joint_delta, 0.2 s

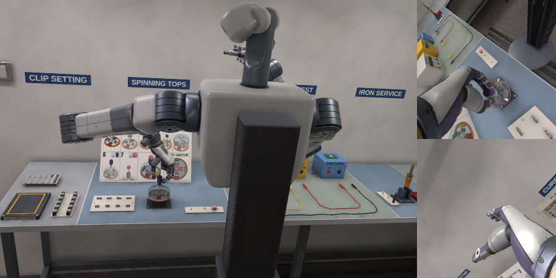R joints 51 16 -27 126 11 -66 119, 570 -32 1430, 50 86 11, 86 -51 8, 96, tips 15 -12 123, 21 106 124, 4 106 125, -13 107 122, -28 104 102. L joints 51 60 -73 108 88 -67 -59, 422 244 921, 3 23 -97, 16 96 23, 28, tips 15 -25 124, 24 -68 126, 6 -68 125, -10 -41 66, -21 -39 60. Torso joints 809. Base. Camera -884 260 1594, 92 -14 -35, -13 -99 8

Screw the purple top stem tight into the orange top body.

L481518506553370548829499t501500500i500500500m500499500r500500500l501500499 B500500500
